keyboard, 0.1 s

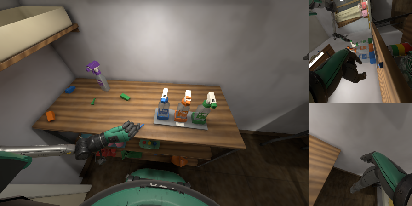R 543 193 306, 0 100 0, 28 0 96, 96, tips 15 -12 123, 21 106 124, 4 106 125, -13 107 122, -28 104 102. L -108 470 237, 42 34 84, -89 33 31, 18, tips 15 -24 125, 16 -71 126, 6 -43 74, -10 -40 66, -21 -39 60. Base. Camera 545, -1 78 62, 100 1 0

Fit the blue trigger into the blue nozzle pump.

L> a1 f7 s1 i3 e4 j2 x1
